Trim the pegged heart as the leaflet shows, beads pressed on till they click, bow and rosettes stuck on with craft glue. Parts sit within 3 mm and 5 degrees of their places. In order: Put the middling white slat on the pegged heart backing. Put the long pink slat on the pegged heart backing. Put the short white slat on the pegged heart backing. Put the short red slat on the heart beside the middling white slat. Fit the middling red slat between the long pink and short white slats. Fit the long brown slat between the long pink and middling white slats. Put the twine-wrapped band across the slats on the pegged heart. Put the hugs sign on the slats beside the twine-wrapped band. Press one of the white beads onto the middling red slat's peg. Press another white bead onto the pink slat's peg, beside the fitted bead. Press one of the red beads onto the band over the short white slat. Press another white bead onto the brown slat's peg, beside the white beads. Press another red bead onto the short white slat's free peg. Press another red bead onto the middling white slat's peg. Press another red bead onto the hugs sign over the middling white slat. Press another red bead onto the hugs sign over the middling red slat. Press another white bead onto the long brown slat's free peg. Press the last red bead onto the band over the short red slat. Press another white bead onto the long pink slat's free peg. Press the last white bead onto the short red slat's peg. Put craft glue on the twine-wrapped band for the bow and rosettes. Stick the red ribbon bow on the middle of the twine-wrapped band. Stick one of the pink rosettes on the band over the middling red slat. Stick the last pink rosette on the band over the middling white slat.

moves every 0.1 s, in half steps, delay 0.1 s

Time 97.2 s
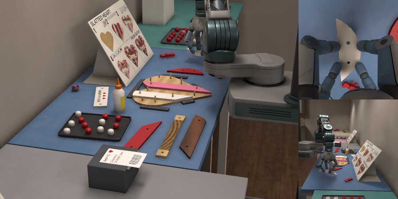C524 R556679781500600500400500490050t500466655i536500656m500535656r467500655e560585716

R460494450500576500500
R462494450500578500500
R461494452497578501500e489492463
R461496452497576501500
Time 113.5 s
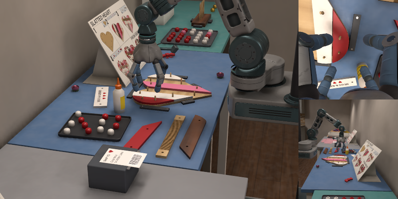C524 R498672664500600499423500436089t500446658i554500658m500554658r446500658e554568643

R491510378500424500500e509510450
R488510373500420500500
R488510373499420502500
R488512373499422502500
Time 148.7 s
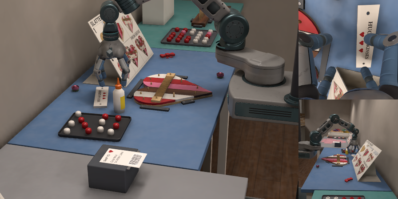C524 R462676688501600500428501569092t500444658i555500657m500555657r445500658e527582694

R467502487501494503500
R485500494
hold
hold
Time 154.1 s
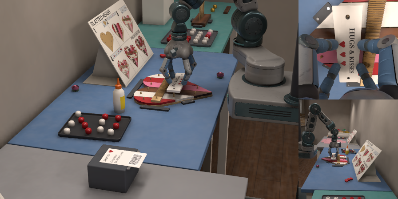C524 R527679697499600499450500586060t500460656i538500656m500539656r461500656e578563705

R500500500
R498504499
R498508499
R498512499
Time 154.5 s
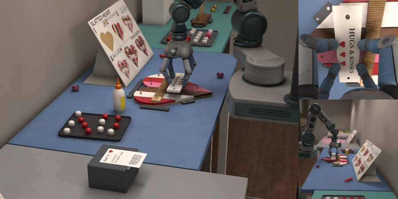C524 R527679697499600499450500586060t500460656i538500656m500539656r461500656e578563705

R500512500
R500512500
R500510500
R500510500
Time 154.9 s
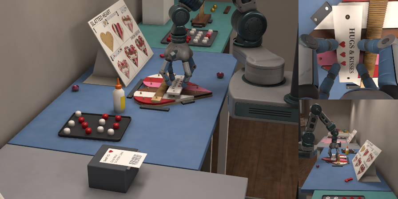C524 R527682697499600499450500586060t500460656i538500656m500539656r461500656e576564705

R500510500
R500510500
hold
hold
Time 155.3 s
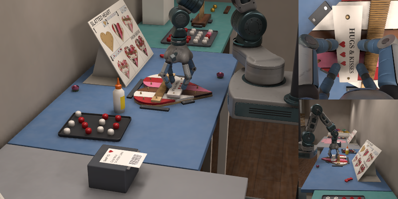C524 R527684697499600499450500586060t500460656i538500656m500539656r461500656e574564705

hold
Rt500523491i464500483m500464483r537500482
Rt500513496i479500492m500478492r522500492
Rt500497501i501500500m500499500r500500499
Rt500490501i512500501m500511501r489500501
Rt500488501i514500501m500513501r487500501
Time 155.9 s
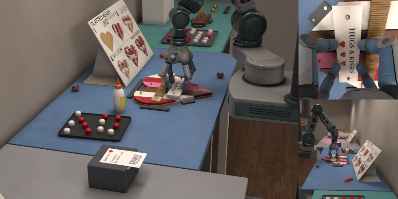C524 R527684697499600499450500586061t500460656i539500656m500539656r461500656e574564705

Rt500490501r487500501
Rt500497501i505500501m500505501r495500501
hold
R500496500t500501500m500503500
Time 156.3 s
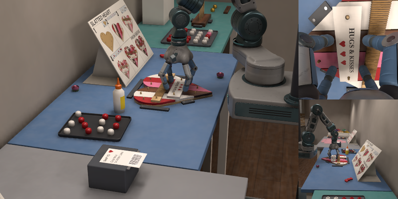C524 R527684697499600499450500586081t500449658i551500657m500548657r449500657e574564705

R500484500i499500500m500504501
R497464497t500510500i491500500m500490500r510500500
R491438486t500512500i488500500m500488500r512500500
R476428462500498500500t500512500i488500500m500487500r513500500
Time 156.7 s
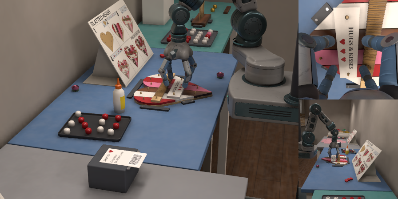C524 R527679697499600499450500586074t500454658i547500658m500547658r453500658e577563705

R454442428t500513500i488500500m500487500r513500500
R432462400501498498500t500508500i491500500m500492500r508500500
R424472388501496498500t500507498i490500497m500490497r510500497
R422472387t500503500i498500500m500497500r503500500
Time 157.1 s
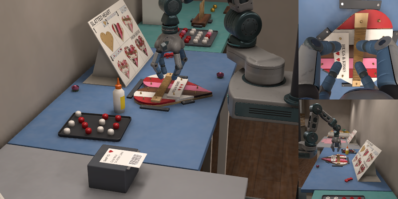C524 R516668681499600500448500586046t500468658i534500658m500533658r467500658e575562702

R424474388500498500500t500506498i492500497m500492497r509500497
R419480390500496500500t500513495i482500493m500481492r519500492
R414488392t500501500i500500501m500499500r501500500
R410494397499496502500t500504499i494500498m500493498r507500498
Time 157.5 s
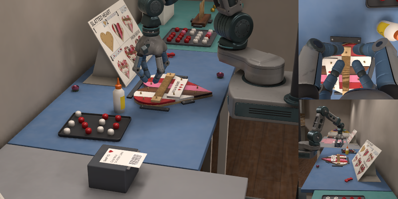C524 R499663658500600500446500584024t500478654i522500653m500521653r480500653e559565690

R405502404t500492504i509500505m500510505r490500505e412540428
R399510408499496502500t500495502i505500503e410548428
R394520415r492500503
R391528422499496502500
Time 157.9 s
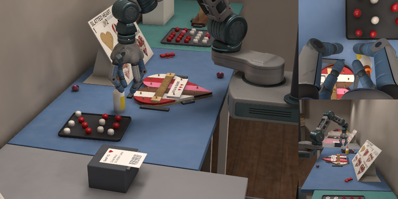C524 R479663638500600500444500583036t500472657i528500657m500527657r473500657e539573675

R389534428
R387538433
R384542434499498504500
R390542437499496504500
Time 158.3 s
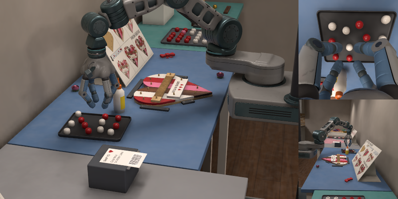C524 R456670623501600500443501582039t500471657i529500658m500529657r471500657e519587658

R400536443
R418528457
R445520471500498504500
R467512485
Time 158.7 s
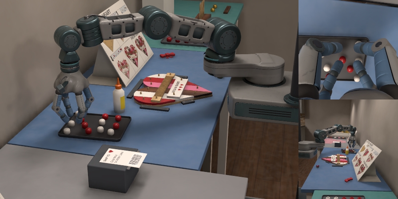C524 R437677612500600500442501581039t500471657i529500658m500529657r471500657e504608642

R485504494
hold
hold
hold
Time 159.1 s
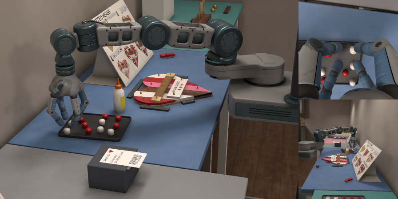C524 R434678610499600500441500581039t500471657i529500658m500529657r471500657e502615637

R493498506
R489496511499500502500
R486498514499500504500
R485502516498500506500
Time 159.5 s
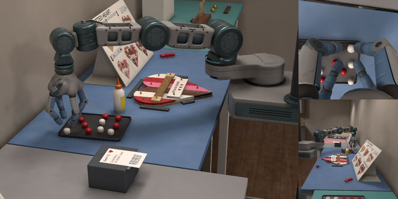C524 R433678612498600499441499581039t500471657i529500658m500529657r471500657e502616637

R489502511
hold
hold
hold
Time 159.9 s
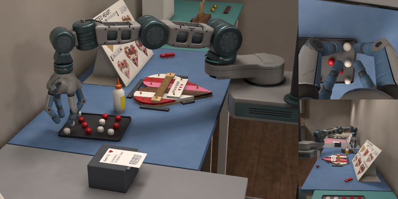C524 R431678614496600499441499581039t500471657i529500658m500529657r471500657e501615639

hold
R502510501t500505500i494500500m500495500r505500500
R503522499
R502532501t500505500m500495500r505500500
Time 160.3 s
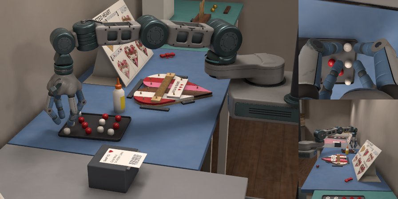C524 R431679613496600499441499581035t500473657i527500658m500527657r472500658e501615639

R503536499i497500499m500497499r503500499
R503532499t500505498i492500497m500492497r508500497e500512506
R502524501t500501499i497500499m500497499r503500499
R508512507t500504499i493500498m500494498r506500498
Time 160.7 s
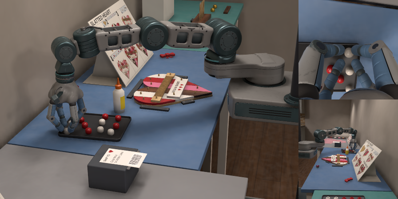C524 R432686613496600499441499581024t500478656i520500656m500521656r479500656e501616640

R515504510t500498502i504500502m500503502r497500502
R513498510
Rt500498501
R501506498
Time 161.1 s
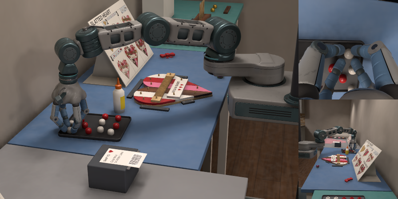C524 R434687615496600499441499581026t500477658i522500657m500522657r478500657e502614643

R497512497i501500500
hold
hold
hold
